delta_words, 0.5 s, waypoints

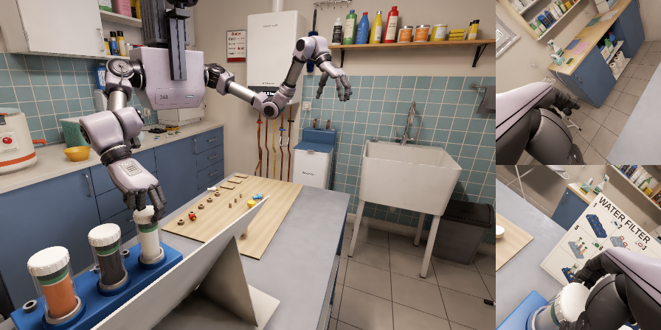R -240 315 542, 0 100 1, 88 1 -47, 50, tips 15 13 124, 23 77 125, 5 78 125, -12 42 56, -27 39 52. L 333 73 1053, 0 100 0, -62 0 78, 96, tips 15 12 123, 26 -105 124, 5 -106 125, -16 -106 122, -40 -102 103. Base. Camera 496, 0 33 94, 100 -1 0

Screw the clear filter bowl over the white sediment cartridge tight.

R near 3 cw 59 close 15t502525495i499489498m500489497r500500500l500500500 L right 0t500500500 B500500500
